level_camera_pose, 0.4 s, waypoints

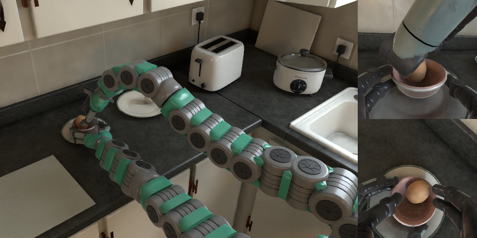R -303 760 1078, -56 80 21, 1 -24 97, 45, tips 0 -32 145, 12 30 146, -12 31 146. L -296 799 1061, -54 17 82, 84 0 55, 75, tips 0 49 145, 12 -46 146, -12 -40 146. Camera 837, 3 57 82, 100 -5 0
R424690520444580521501476597045t500500500i500500500m500500500 L426700515446517582584500555075t500500500i500500500m500500500

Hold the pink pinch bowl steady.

R434675517443580521501475597049t500497500i500502500m500502500 L426700515446517582584500555096t500510500i500490500m500484500
